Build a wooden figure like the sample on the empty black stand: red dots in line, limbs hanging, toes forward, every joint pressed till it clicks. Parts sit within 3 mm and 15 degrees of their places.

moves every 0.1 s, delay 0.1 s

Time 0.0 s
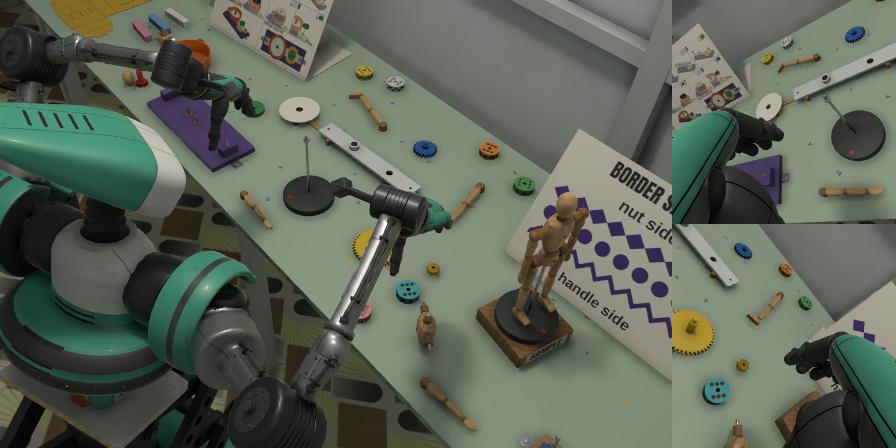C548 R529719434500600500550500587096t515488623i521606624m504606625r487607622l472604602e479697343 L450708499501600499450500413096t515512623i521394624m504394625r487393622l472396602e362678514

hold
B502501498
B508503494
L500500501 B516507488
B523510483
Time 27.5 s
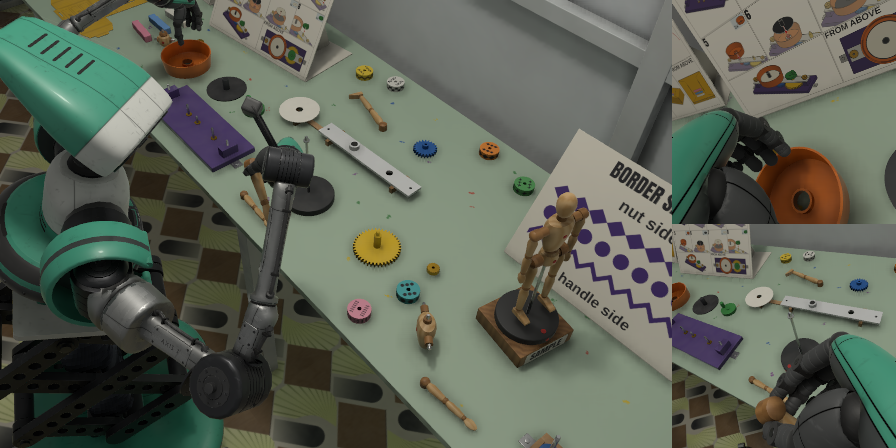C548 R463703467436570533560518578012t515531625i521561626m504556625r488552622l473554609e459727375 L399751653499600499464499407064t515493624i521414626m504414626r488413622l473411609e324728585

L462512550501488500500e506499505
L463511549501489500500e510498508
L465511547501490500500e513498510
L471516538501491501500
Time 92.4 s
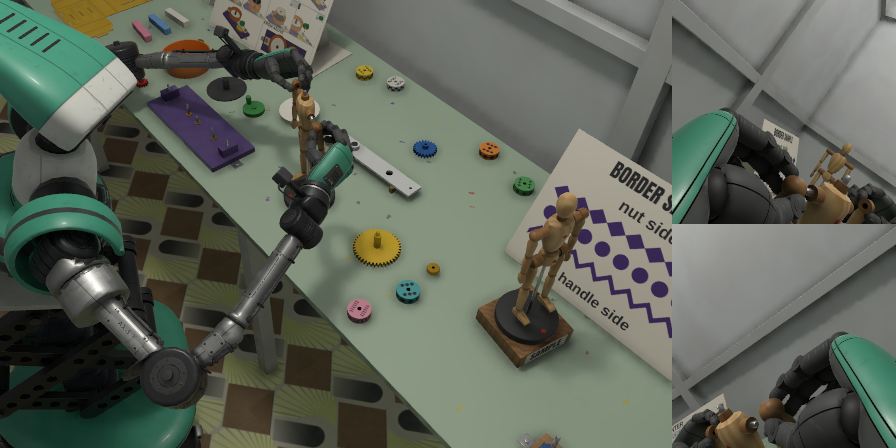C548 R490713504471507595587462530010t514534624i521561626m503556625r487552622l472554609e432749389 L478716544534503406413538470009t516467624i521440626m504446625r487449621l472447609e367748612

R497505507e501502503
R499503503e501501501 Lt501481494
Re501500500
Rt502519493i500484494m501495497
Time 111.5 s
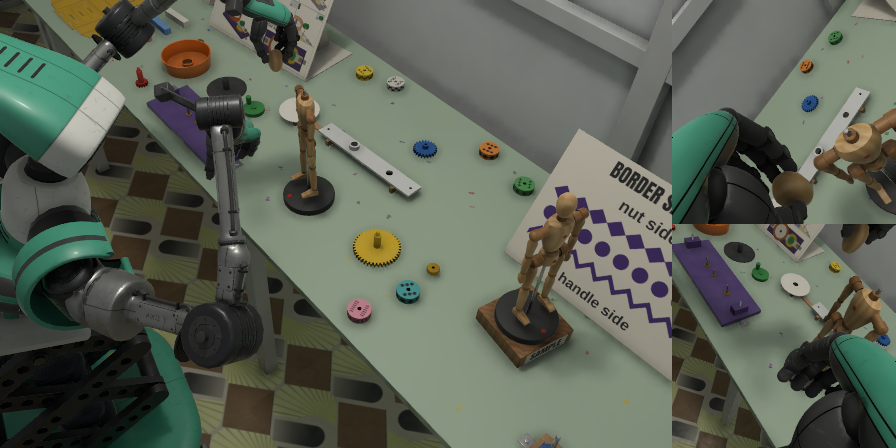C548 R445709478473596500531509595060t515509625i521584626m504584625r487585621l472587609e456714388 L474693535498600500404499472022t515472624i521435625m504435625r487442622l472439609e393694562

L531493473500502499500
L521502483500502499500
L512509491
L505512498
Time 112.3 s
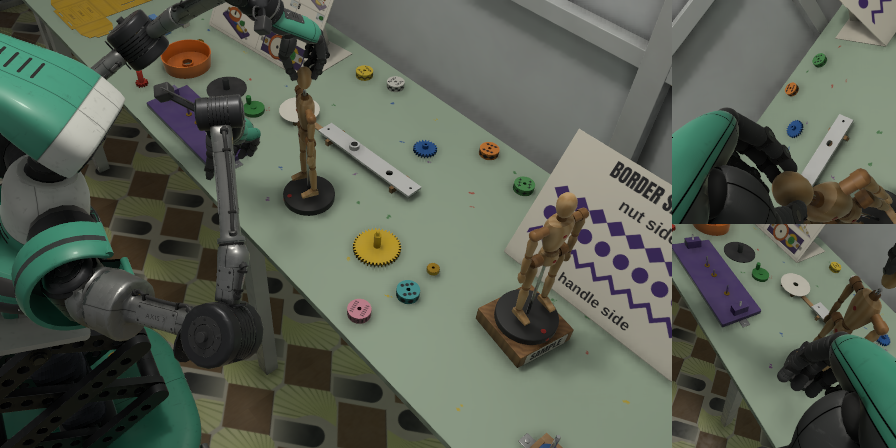C548 R445709478473596500531509595060t515509625i521584626m504584625r487585621l472587609e456714388 L484696526499600500403499475022t515472624i521435625m504435625r487442622l472439609e399694553

hold
hold
L499501501501500499500
L499503501501500498500
L499505501501500499500
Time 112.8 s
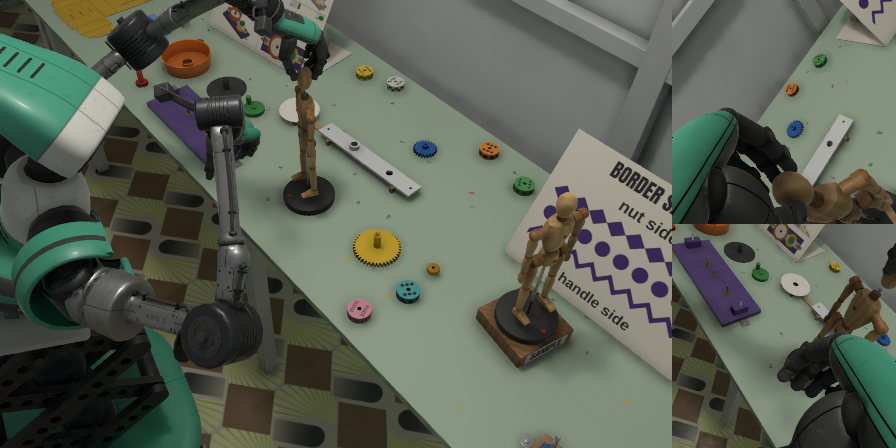C548 R445709477473596500531509595060t515509625i521584626m504584625r487585621l472587609e456714388 L484697526500600501403501475022t515472624i521435625m504435625r487442622l472439609e399695554

L499505500
L500507500
L500509500e498502505
Lt503478493m501509497
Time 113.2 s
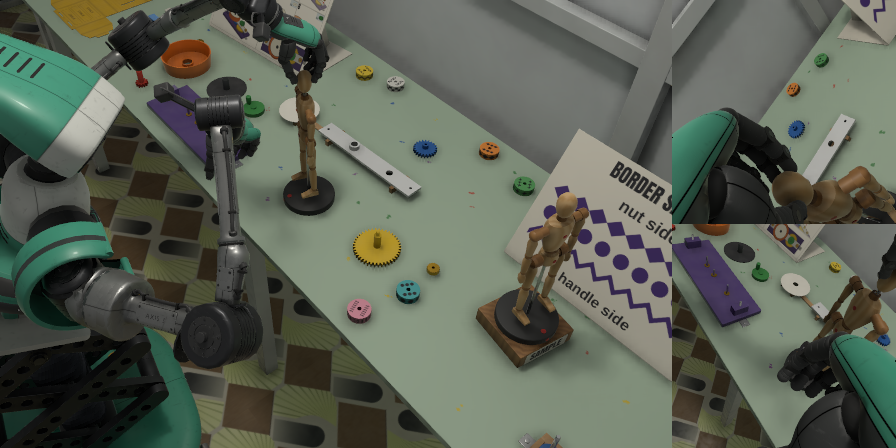C548 R445709477473596500531509595060t515509625i521584626m504584625r487585621l472587609e456714388 L484699526501600501403501475022t515472624i521435625m504435625r487442622l472439609e399696555

hold
hold
L500500499
hold
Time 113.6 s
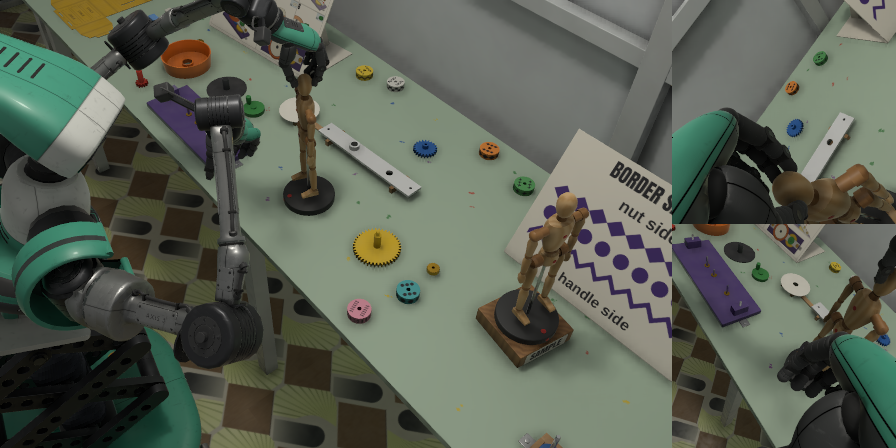C548 R445709478473596500531509595060t515509625i521584626m504584625r487585621l472587609e456714388 L484701526501600501403501475022t516473624i521435625m504435625r487442622l472439609e398696556

hold
Lt504469488i499520493m500511495
Lt504467486i499521492
Lt504465486i498522492m501513495r500501500l500502500
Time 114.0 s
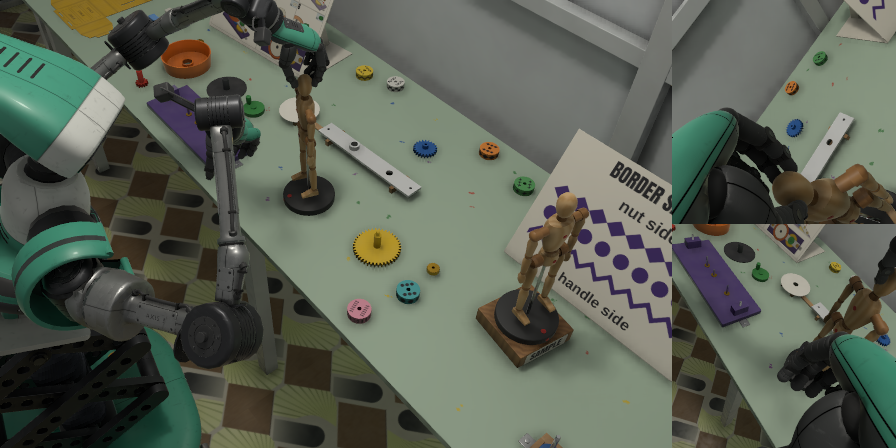C548 R445709478473596500531509595060t515509625i521584626m504584625r487585621l472587609e456714388 L484701526501600501403501475022t516472624i522436625m504436625r487442622l472439609e398696556

Li498523492
L500501500
L500502500
L500505500
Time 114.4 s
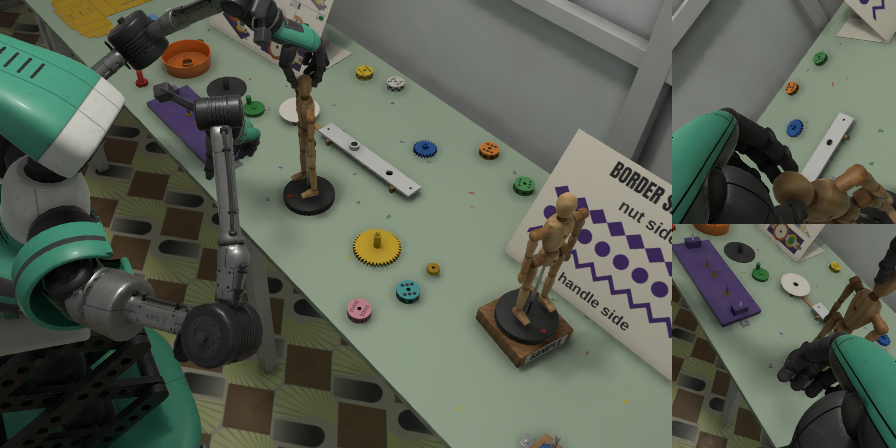C548 R445709477473596500531509595060t515509625i521584626m504584625r487585621l472587609e456714388 L484701526501600501403501475021t516472624i522436626m504436625r487443622l472441609e398697556

L500509500
L500512500
L501515501
Lt504465485i498521492m500512496
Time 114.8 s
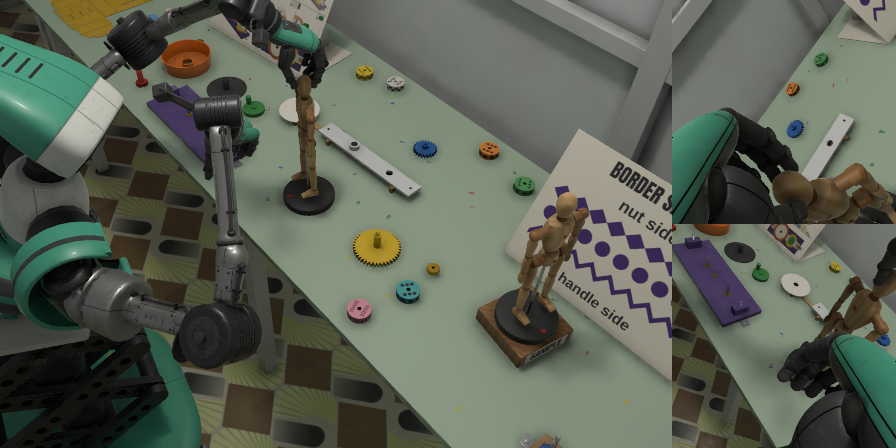C548 R445709477473596500531509595060t515509625i521584626m504584625r487585621l472587609e456714388 L484702526502600501403503475021t516472624i522436626m504436625r487443622l472441609e398697557

L502514500
L502510500
L502505501
L502501501
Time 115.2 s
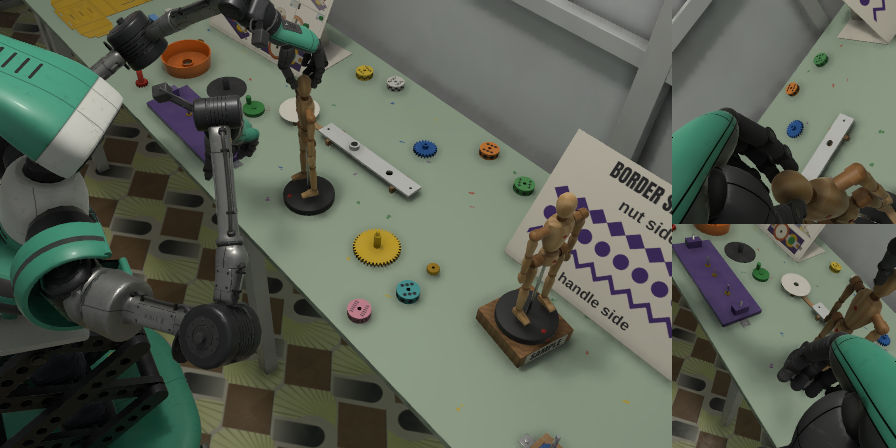C548 R445709477473596500531509595060t515509625i521584626m504584625r487585621l472587609e456714388 L484701526502600501403502475021t515471624i522435626m503436625r487443622l472441609e398697557

L501497500
L500496500
hold
hold
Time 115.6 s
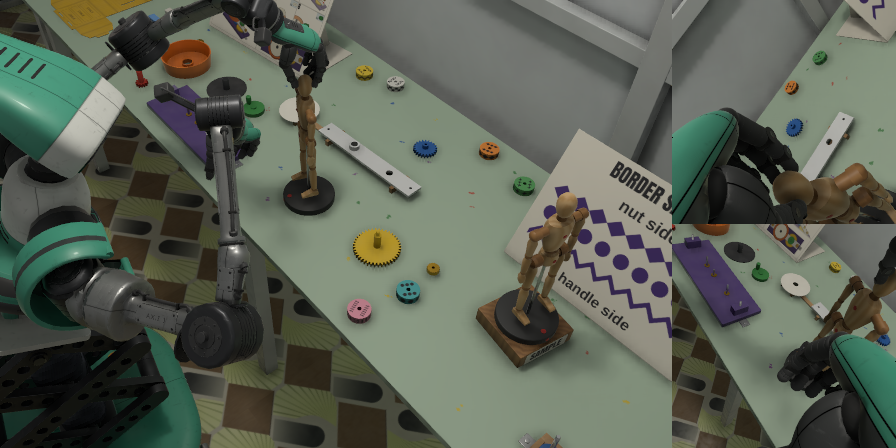C548 R445709478473596500531509595060t515509625i521584626m504584625r487585621l472587609e456714388 L484701526501600501403501475021t515472624i522435626m503436626r487443622l472441609e398697556

Lt503473490i498516494m501509496
L500498500t501490498i499506499m500503499
L500499500t500501500i500499500m500499500r500499500l500499500
Lt500501500r500498500l500498500
L500496500t500501500i500498500m500498500r500497500l500497500
L499491500t500501500i500498500m500497500r500497500l500497500
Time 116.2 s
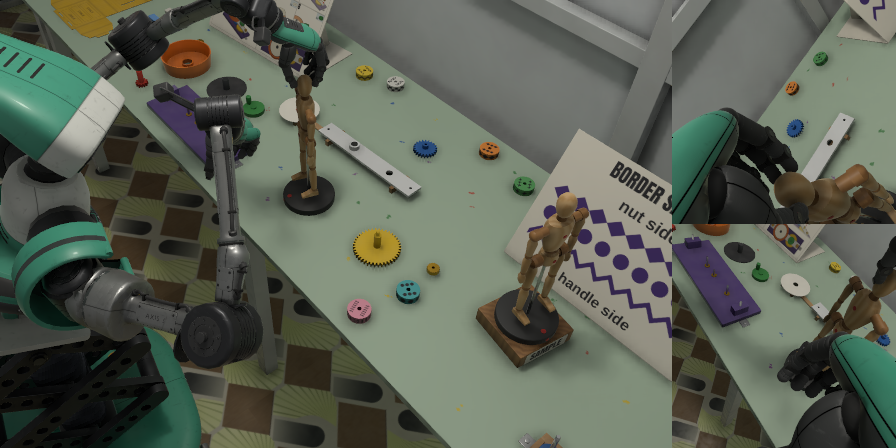C548 R445709477473596500531509595060t515509625i521584626m504584625r487585621l472587609e456714388 L484701526501600501403501475026t515475624i522434626m503435626r487441622l472439609e398697556

L497482501t500504500i500495500m500494500r500493500l500493500
L493472503t500508499i500491499m500490499r500486500l500488501
L485462509t500512499i499487499m501487499r500483500l499484501
L476458514t500514500i499485500m501485500r500480500l500482500
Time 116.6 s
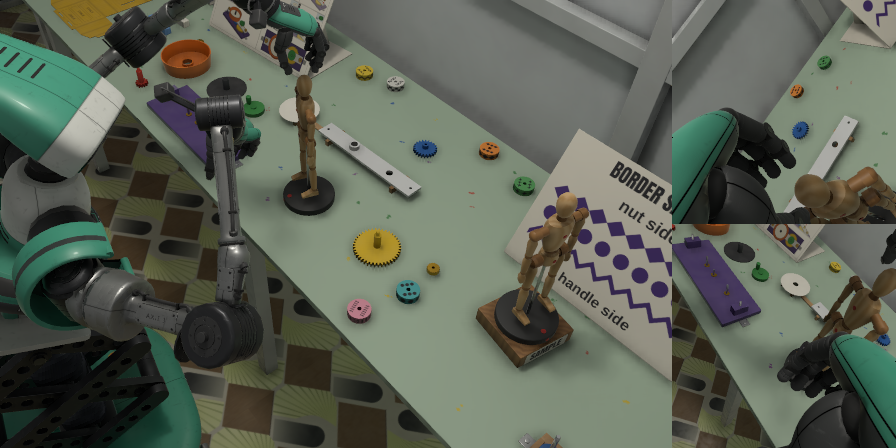C548 R445709477473596500531509595060t515509625i521584626m504584625r487585621l472587609e456714388 L482691527501600501403501475039t515480624i522426626m503426625r487430622l472429610e398693553

L466459520i499490500l501488499e477477508
L460464524m500495500e470479516
L459473524l501496499
L464484519l500498500
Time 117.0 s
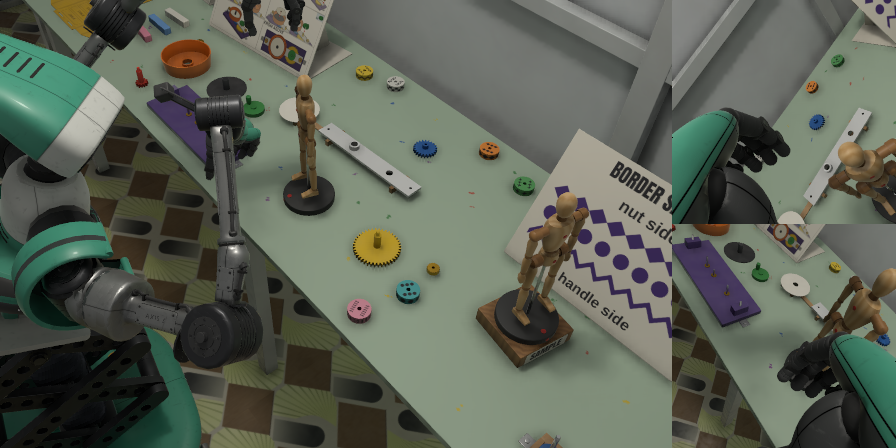C548 R445709477473596500531509595060t515509625i521584626m504584625r487585621l472587609e456714388 L468675536501600501403502475063t515492624i521414625m504414625r487413622l473414609e389684556

L475491512l500498500
L486495506
L494498502
hold
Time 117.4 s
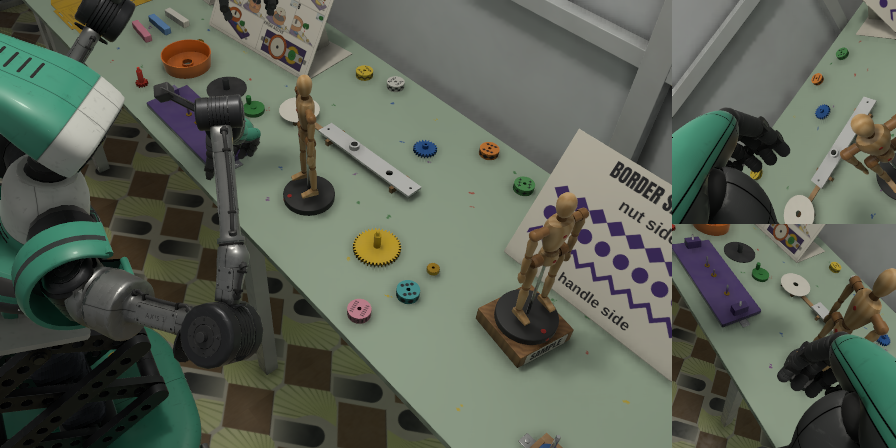C548 R445709478473596500531509595060t515509625i521584626m504584625r487585621l472587609e456714388 L459671541501600501403502475064t515493624i521414625m504414625r487413622l473411609e383683562

hold
hold
hold
hold
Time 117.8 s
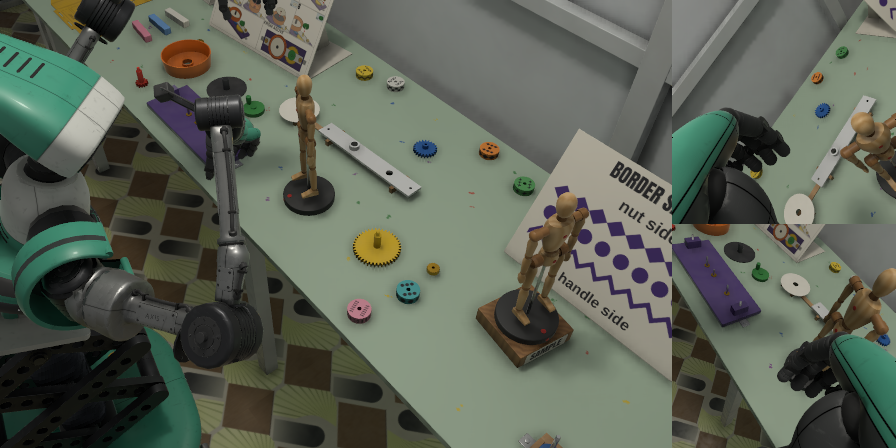C548 R445709478473596500531509595060t515509625i521584626m504584625r487585621l472587609e456714388 L458671541501600501403501475064t515493624i521414625m504414625r487413622l473411609e383683562

hold
hold
hold
